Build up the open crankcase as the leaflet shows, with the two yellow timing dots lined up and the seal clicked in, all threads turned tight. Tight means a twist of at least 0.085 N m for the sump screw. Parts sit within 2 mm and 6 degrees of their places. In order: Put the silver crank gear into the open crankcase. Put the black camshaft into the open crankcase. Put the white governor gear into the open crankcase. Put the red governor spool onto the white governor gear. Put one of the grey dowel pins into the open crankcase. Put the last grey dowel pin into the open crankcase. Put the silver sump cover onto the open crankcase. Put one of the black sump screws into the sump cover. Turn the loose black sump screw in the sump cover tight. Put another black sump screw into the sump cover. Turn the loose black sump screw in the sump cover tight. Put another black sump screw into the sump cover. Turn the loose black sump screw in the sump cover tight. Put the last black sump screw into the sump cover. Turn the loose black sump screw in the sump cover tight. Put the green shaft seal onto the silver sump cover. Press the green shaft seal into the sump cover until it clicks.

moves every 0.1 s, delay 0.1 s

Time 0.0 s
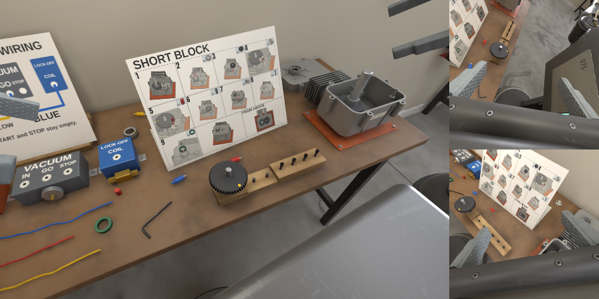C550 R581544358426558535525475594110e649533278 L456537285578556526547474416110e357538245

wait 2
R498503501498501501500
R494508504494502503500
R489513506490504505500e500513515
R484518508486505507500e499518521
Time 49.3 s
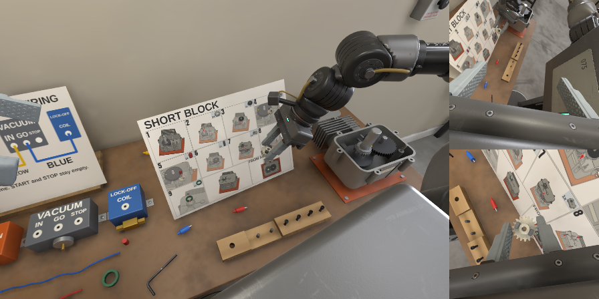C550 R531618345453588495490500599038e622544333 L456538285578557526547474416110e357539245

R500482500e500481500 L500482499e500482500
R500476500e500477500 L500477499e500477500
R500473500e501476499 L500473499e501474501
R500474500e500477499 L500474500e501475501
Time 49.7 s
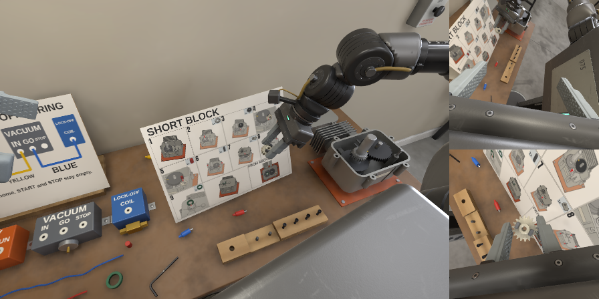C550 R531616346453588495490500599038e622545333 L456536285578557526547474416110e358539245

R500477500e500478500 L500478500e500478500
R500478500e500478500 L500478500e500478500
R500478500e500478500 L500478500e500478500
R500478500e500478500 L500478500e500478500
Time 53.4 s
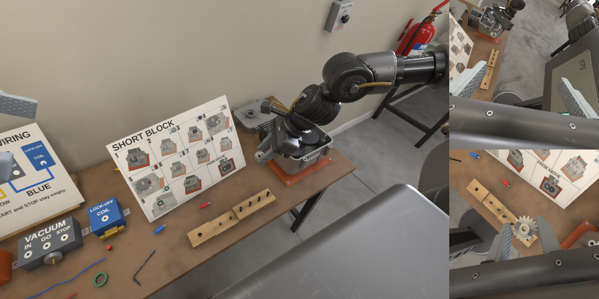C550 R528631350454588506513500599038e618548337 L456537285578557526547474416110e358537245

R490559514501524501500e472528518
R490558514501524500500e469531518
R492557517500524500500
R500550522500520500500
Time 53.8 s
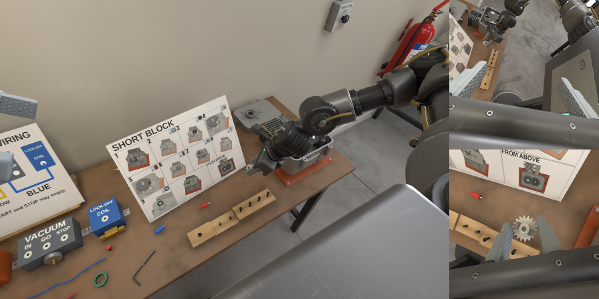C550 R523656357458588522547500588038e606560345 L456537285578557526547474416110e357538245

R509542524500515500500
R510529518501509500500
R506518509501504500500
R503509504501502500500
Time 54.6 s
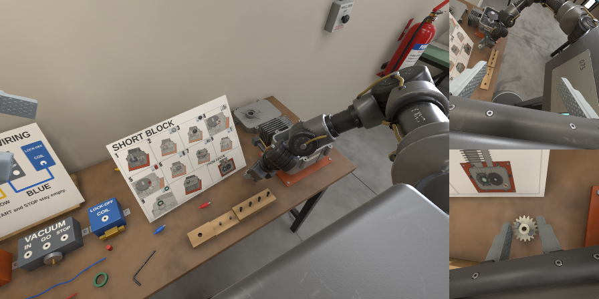C550 R526677367465588532567500574038e599573347 L456537285578556526547474416110e358538245

R500509499
R500513499
R500515500500500501500
R500513500
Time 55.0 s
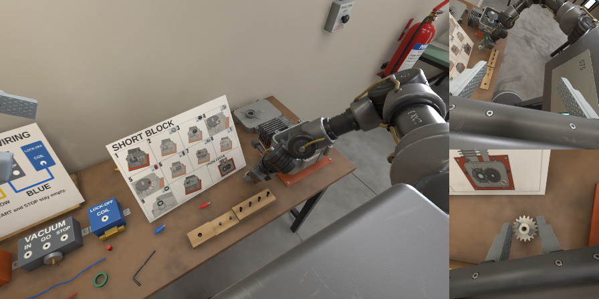C550 R526680367465588532567500574038e598575347 L456537285578557526547474416110e357538245

R500508499500500500512
R500503499
hold
R500500500
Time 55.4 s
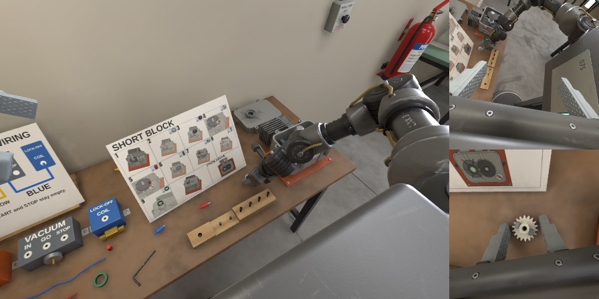C550 R526684367465588531567500574050e597578346 L456537285578557526547474416110e357538245

R500499500500501500500
R501498500499506500500
R501496501498512499500e493497504
R502496500496521497500
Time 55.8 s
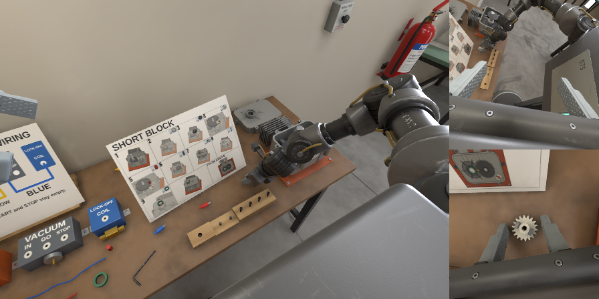C550 R526684367466588532570501572050e597578346 L456537285578557526547474416110e358538245

R502497500494528496500
R501498500493531496500
R501498500494530496500
R501498499495525497500
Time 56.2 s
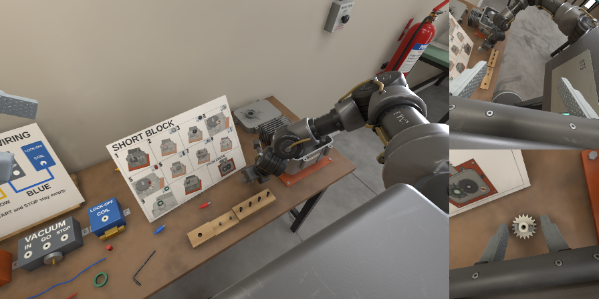C550 R527683367482592535591502541050e589578350 L456537285578557526547474416110e358538245

R500498499496518498500
R500499500498509498500
R500500500
hold
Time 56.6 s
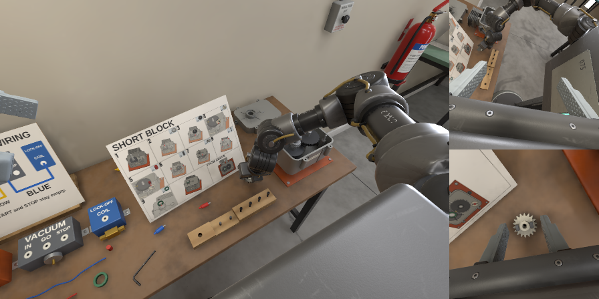C550 R527682366494594533599501516050e582579352 L456537285578557526547474416110e358538245

R500500500500500500500
R500500500500500500460
R500500500500500500460
R500500499500500500460
R500500499500500500464
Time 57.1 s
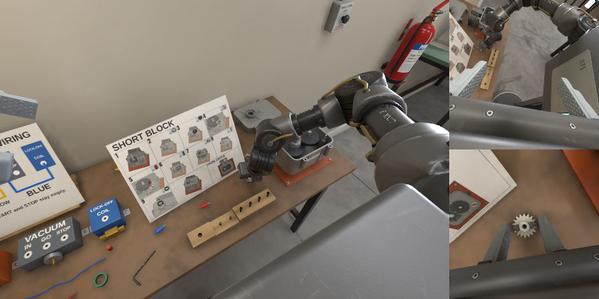C550 R527682367495594533599500515036e582579352 L456537285578557526547474416110e358538245

hold
hold
R500498500
R500493500e499494502
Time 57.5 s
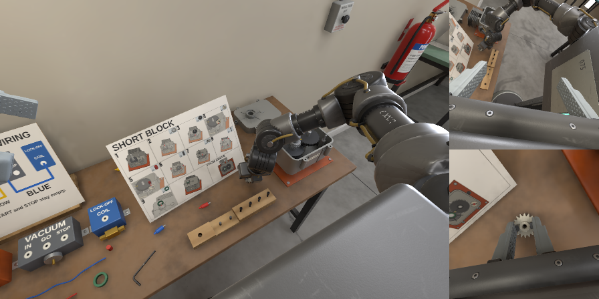C550 R527682366495594533599500515026e582579352 L456537285578556526547474416110e358538245

R501484500e501488503
R504470499500501500500e507479504
R509457499500503500500
R517449497499505500500
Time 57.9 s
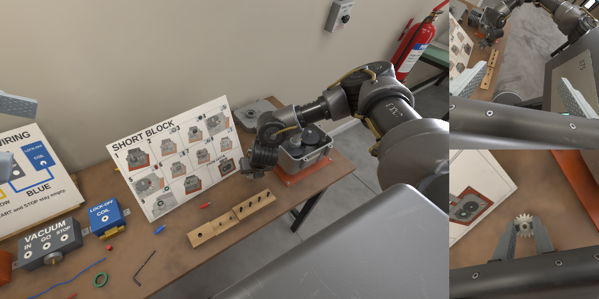C550 R528672366495594533599501514026e583573353 L456537285578556526547474416110e358538245

R526446495499507499500
R535448494500508499500
R541453494500508499500
R547459496500509499500e542472481
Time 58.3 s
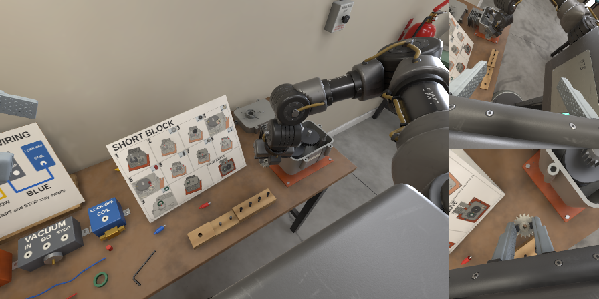C550 R540650364498594533600501504026e594560351 L456537285578556526547474416110e358538245

R553465499500510499500e546472475
R556476506499510500500e550482467
R558486515499511500500e549495463
R556495526500512500500e539501467
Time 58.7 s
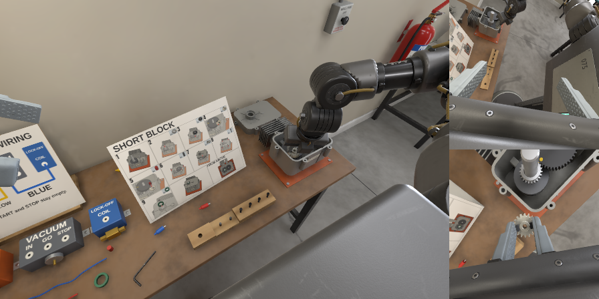C550 R563637365503594533599501490026e614549340 L456537285578556526547474416110e357538245

R552502535500512500500
R548508540500509499500
R545509542501506499500
R540508541501500500500
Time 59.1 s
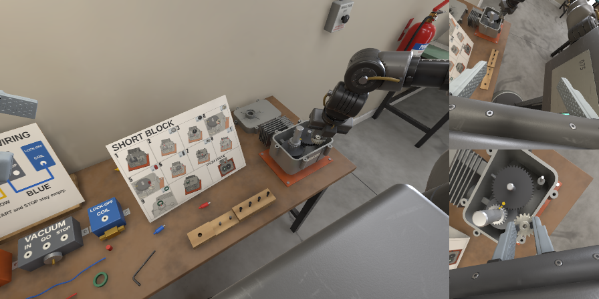C550 R585638380508595531597500475026e626551329 L456537285578557526547474416110e357538245

R535506536501495500500
R524507525501494500500
R512509514501496499500
R503507506501498499500
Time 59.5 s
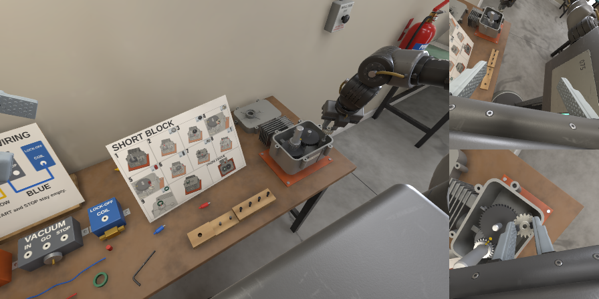C550 R598642393506595532598501480026e628552326 L456537285578557526547474416110e357538245

hold
hold
hold
R501503498
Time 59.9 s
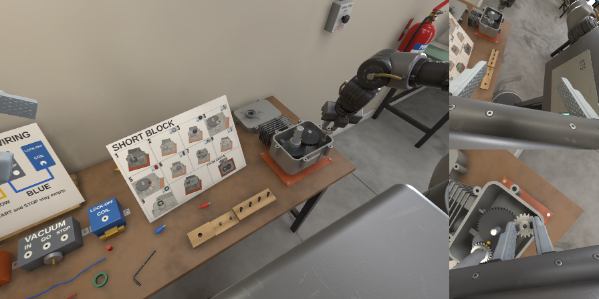C550 R598643394506594532598500481026e628553327 L456537285578556526547474416110e358538245

R501507497
R501510497
R500511499
R499512499
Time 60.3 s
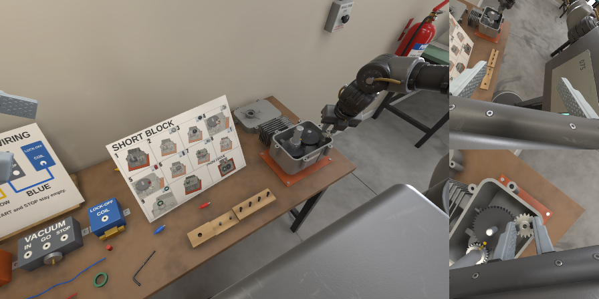C550 R599646393506594532598500481026e628553327 L456537285578557526547474416110e357538245

R499512500501500501500
R500512499
R500510499
R500509500
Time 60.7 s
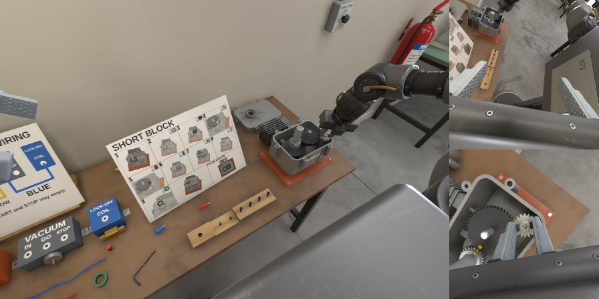C550 R598651393506594533598501481026e627555328 L456537285578557526547474416110e357538245

R500508500
hold
hold
R500501500
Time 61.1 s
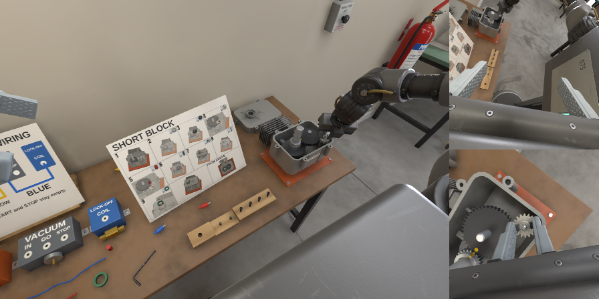C550 R599654393506594533598501481026e627556329 L456537285578556526547474416110e358538245

hold
R500501500500500500510
hold
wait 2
R500498500
